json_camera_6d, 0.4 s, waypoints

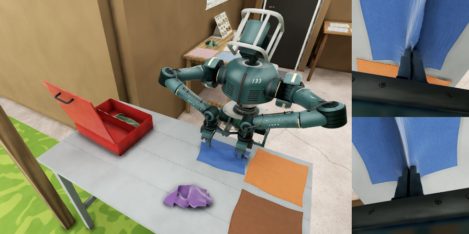R 175 148 1109, 2 80 60, -48 54 -69, 2. L 325 194 1043, 2 79 61, 48 -54 69, 3. Base. Camera 833, -2 -80 -60
{"right": {"position": [0.175, 0.148, 1.109], "rotation": [0.877, 0.275, -0.394, -0.480, 0.537, -0.694], "gripper": 0.002}, "left": {"position": [0.325, 0.194, 1.043], "rotation": [-0.879, -0.278, 0.388, 0.476, -0.541, 0.693], "gripper": 0.003}, "base": [0.000, 0.000, 0.000]}

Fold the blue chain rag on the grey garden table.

{"right": {"position": [0.176, 0.104, 1.082], "rotation": [0.882, 0.273, -0.385, -0.471, 0.542, -0.696], "gripper": 0.003}, "left": {"position": [0.323, 0.154, 1.011], "rotation": [-0.882, -0.275, 0.382, 0.470, -0.543, 0.696], "gripper": 0.003}, "base": [0.000, 0.000, 0.000]}
